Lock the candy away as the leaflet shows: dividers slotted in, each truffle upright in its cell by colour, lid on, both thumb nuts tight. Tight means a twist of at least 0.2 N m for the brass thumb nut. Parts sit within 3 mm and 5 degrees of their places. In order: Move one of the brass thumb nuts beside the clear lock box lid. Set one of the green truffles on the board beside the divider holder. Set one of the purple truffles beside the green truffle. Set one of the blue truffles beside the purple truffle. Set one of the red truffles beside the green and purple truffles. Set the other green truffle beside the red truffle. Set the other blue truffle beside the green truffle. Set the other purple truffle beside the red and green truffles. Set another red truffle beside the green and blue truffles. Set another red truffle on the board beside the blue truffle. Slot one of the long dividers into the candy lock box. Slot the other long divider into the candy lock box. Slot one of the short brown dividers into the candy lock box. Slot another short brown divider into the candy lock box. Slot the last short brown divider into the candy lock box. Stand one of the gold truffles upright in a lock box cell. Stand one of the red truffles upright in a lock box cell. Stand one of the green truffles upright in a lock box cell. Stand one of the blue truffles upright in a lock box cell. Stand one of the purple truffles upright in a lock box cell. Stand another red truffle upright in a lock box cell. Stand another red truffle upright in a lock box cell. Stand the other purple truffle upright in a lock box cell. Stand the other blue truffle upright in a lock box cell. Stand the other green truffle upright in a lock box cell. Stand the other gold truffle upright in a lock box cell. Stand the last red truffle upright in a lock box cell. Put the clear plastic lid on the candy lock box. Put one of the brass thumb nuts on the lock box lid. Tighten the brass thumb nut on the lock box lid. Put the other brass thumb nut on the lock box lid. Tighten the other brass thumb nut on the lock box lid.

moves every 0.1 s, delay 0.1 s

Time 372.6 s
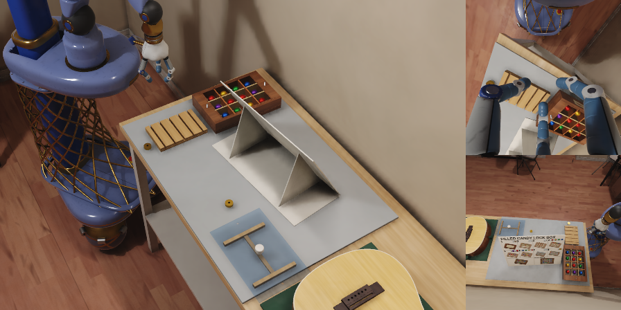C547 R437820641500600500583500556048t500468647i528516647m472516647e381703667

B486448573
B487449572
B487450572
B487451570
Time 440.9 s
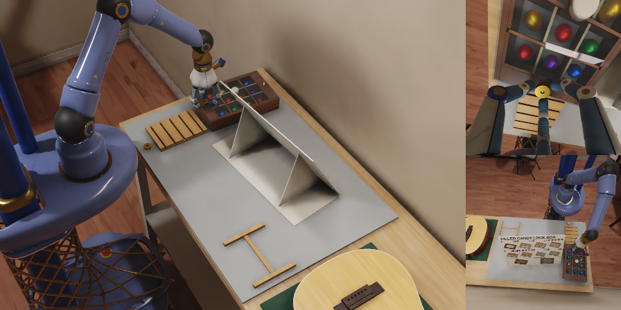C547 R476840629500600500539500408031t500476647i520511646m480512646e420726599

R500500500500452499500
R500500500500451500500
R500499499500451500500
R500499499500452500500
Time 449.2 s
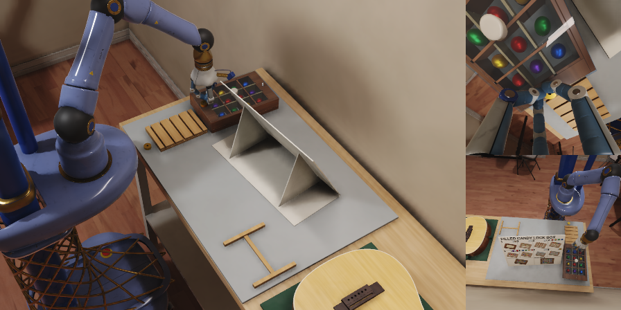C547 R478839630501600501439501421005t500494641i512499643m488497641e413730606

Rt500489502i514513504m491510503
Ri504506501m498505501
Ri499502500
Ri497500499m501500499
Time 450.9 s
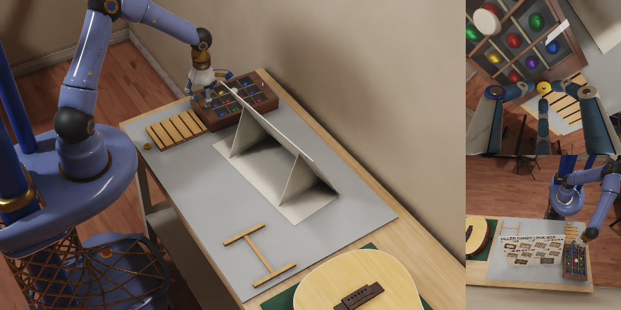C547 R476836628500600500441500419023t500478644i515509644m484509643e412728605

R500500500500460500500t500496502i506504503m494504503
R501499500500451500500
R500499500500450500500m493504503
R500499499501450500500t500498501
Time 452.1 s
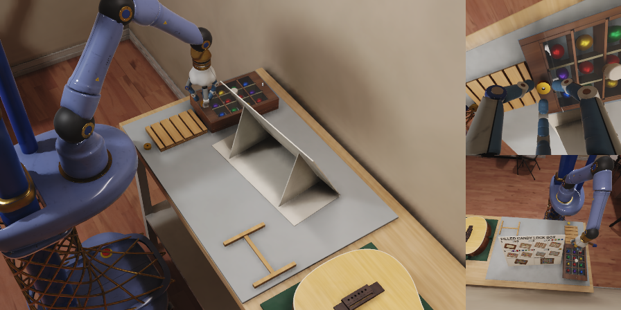C547 R476837628500600500595500470034t500475646i521513646m479513646e422722592

hold
R500504500
R500507499
R500507499
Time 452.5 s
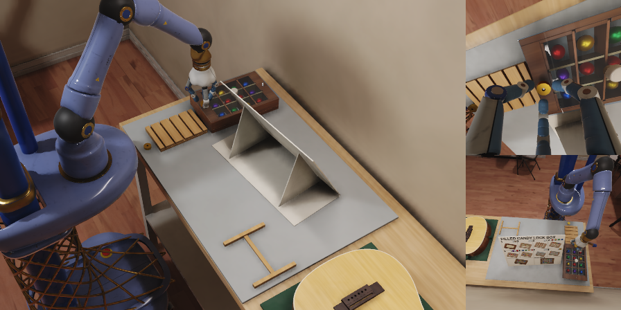C547 R476838628500600500595500469034t500475646i521513646m479513646e423723592

R500506500
hold
R500501500
hold
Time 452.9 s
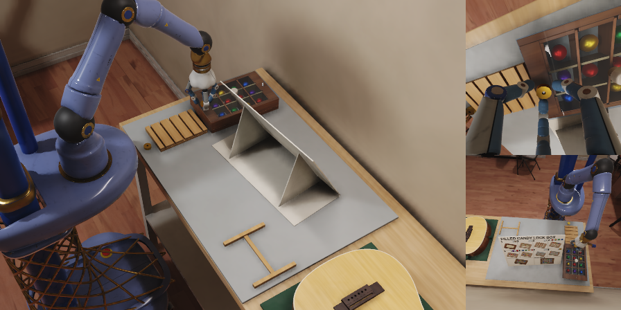C547 R476840628500600500595500469034t500475646i521513646m479513646e424724593

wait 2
Rt500504500i496497500m503498500
hold
Rt500504500m504498500
Rt500504500i496497500m504498500
Rt500504500i496498500m504498500
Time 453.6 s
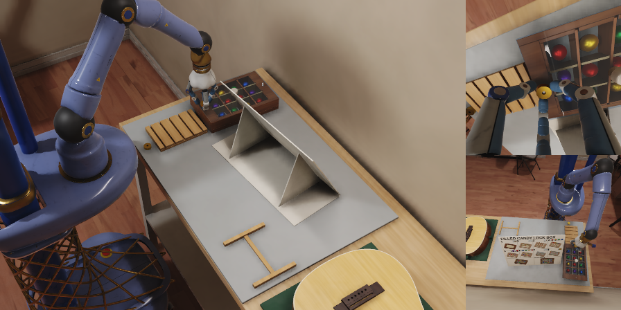C547 R476840628500600500595500469027t500479646i518510647m481511646e424724593

Rt500504500i498499500m504498500
Rt500499500m500499500
Rt500506497i490494495m509495496
Rt500512494i482490490m516491491
Rt500511495i485491491m514492492
Rt500511495i484491491m515492492
Rt500512495i483491491m516491491
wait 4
R500500500500504500500t500513493i481490489m518490489
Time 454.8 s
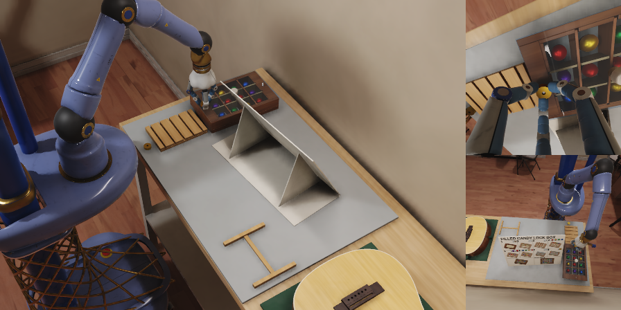C547 R476840628500600500595500469019t500483646i516508646m485509646e424724593

R500500500500509500500
R500499500500511500500i480490489
R500499500500511500500m518489489
R500499500500512500500
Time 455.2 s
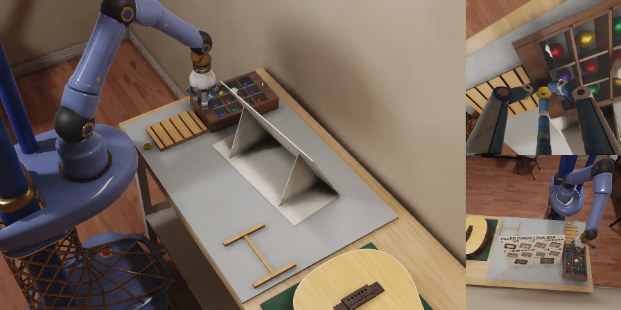C547 R476840628500600500590500457019t500483645i516507646m486510646e423724594

R500499500501512500500t500514493i477492487m518486488
R500499500501511500500t500516492i474492485m520484486
R500499500500511500500t500518490i471491482m522482483
R500499500500512500500t500519490i470491482m523481482
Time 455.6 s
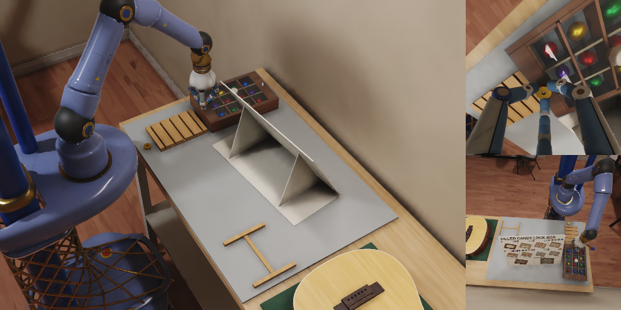C547 R476840628500600501583500444019t500484645i517505646m487511646e422724595

R500499500500511500500i470493482m522479482
R500499499500508500500i469494482
R500499499500506500500
R500499499500505500500i468496482m520476482
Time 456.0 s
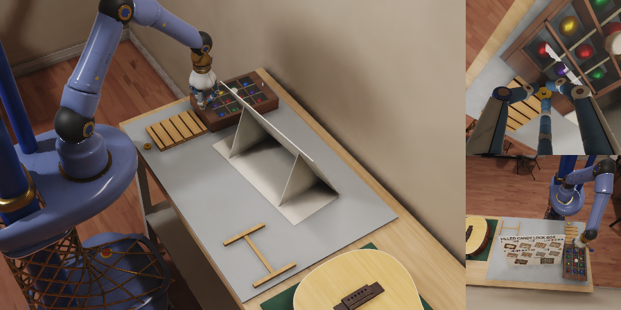C547 R476840628500600501573500431018t500484645i517503646m488513645e421724596

R500499500500504500500
R500499500500504500500i467498482m519475482
R500500500500500500500
Ri467499482m519473482
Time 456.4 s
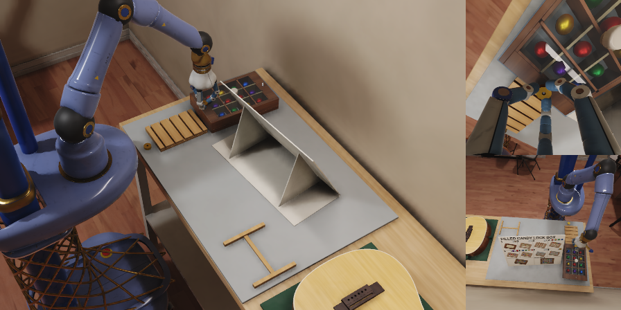C547 R476840628500600501569500428018t500484645i517503646m488513645e421725596

hold
Rt501518490i467501482m518473482
hold
Rt501516491i469498483m519476482
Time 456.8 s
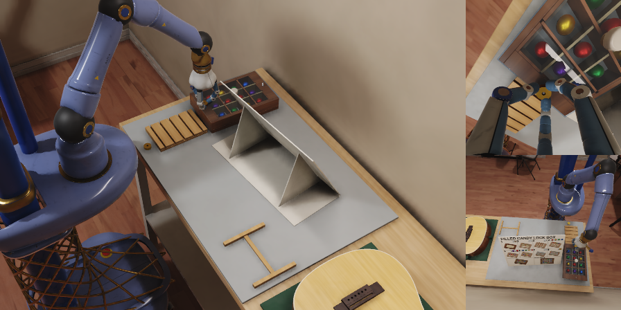C547 R476840628500600500571500429018t500484645i516504646m487513646e421725596

Rt500508496i486497494m510490494
Rt500499500i500499500m501500500
Rt500499500i501500500m499501500
Rt500499500i501501500
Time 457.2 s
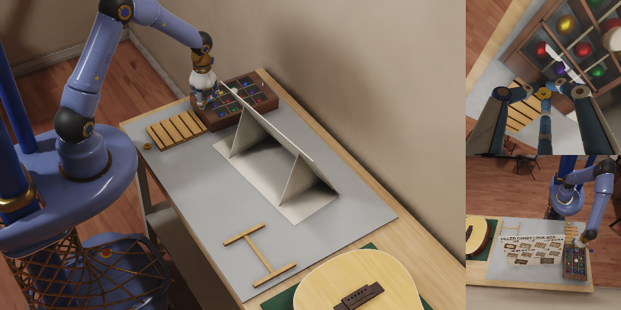C547 R476840628500600500571500429021t500482645i518503646m487514646e421725596

Rt500498500i501502500m498500500
Rt500496500i502503500m496501500
Rt500493500i505507500m493500500
Rt500494501i506508500m493499500
Ri504509500
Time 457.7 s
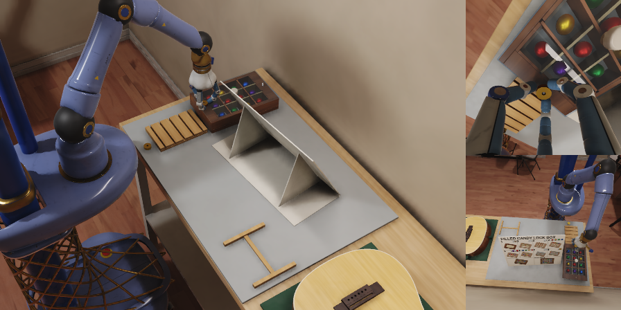C547 R476840628500600500570500429030t500477646i521507646m482515646e421725596

Ri501504501m497499501
Ri499502500
R500499500
R500495499
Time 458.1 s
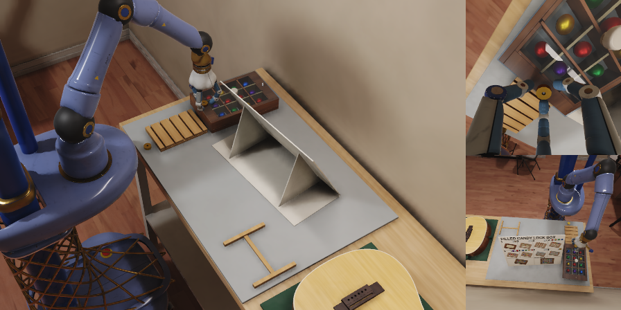C547 R476840628500600500570500429036t500474646i524513646m478514646e421725596

R500490499i499500500
R500488500
R500490500
R500494500
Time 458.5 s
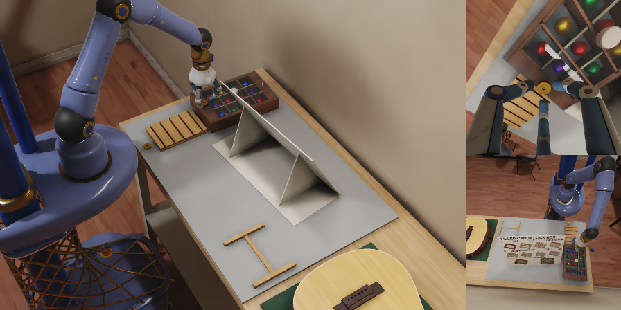C547 R476836628500600501570500429036t500474646i523513646m478513647e420723595

hold
hold
hold
hold
R499496498500496500500t500496500i504502500m496502500
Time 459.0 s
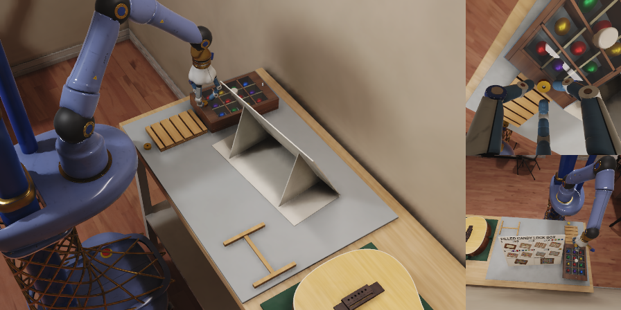C547 R476835628500600501570500429036t500474646i522513646m478513647e420722594

R498492497500491500500
R498493496500487500500
R498495495500483500500
R496495494500481500500
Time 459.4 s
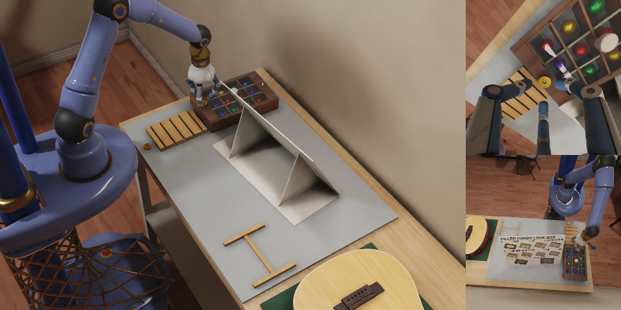C547 R475833626500600501580500441044t500470647i526515646m474515647e419721592

R495495493500481500500
R495495492500481500500
R495496491499482500500
R495495490500482500500
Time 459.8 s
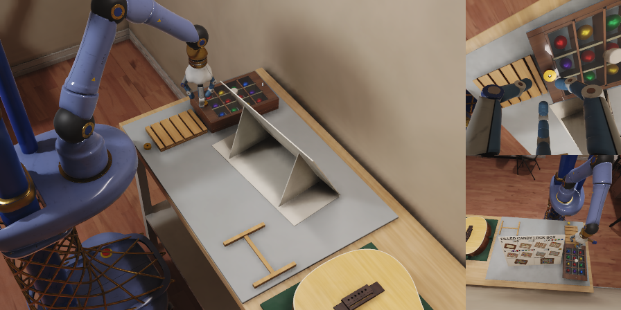C547 R473830623501600500595500470045t500470647i526515646m474515647e418717587

R494495489500482500500
R493495488500481500500
R492496487499481501500
R491495485499482501500
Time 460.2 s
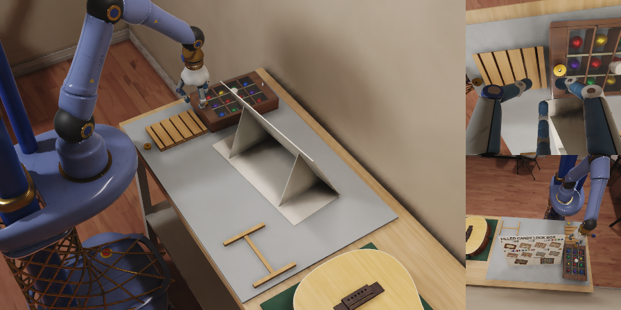C547 R470828617500600501600500499045t500470647i526515646m474515647e417714581

R491495485500482500500
R492496486500482500500
R494496489499482500500
R494497490499481500500
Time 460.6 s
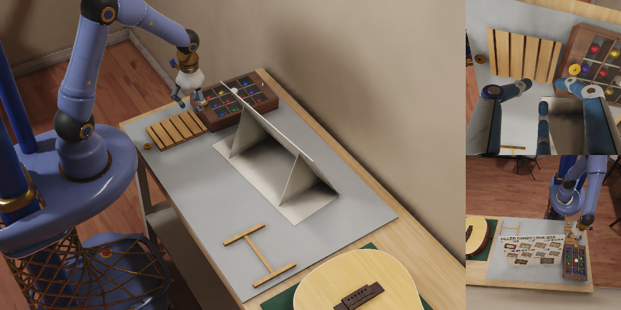C547 R466826611500600500596499527045t500470647i526515646m474515647e415710575

R494497490500481500500
R494497490500482501500
R494497490499482501500
R494497490499482500500
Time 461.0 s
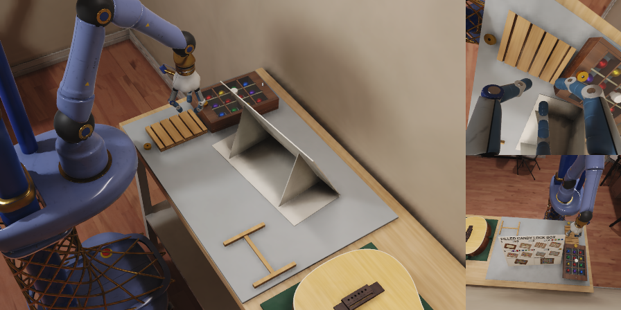C547 R463825607500600500585500553045t500470647i526515646m474515647e413708571

R494496490500482500500
R494496490500481500500
R494497490500481500500
R494497490500482500500
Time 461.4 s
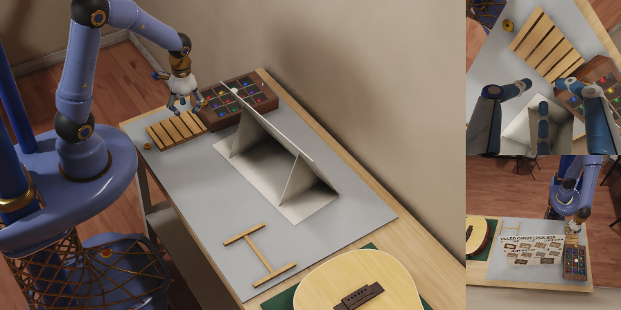C547 R461824602500600501566499575045t500470647i526515646m474515647e411706566

R494497490499482500500
R495497490499481500500
R495497490500481501500
R494497490500482501500
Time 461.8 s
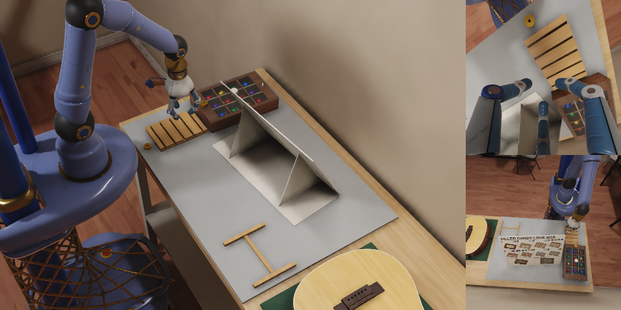C547 R459822599500600500545500590045t500470647i526515646m474515647e409705564

R494497491500482500500
R494497490499482500500
R494497490499482500500
R494497491500482500500
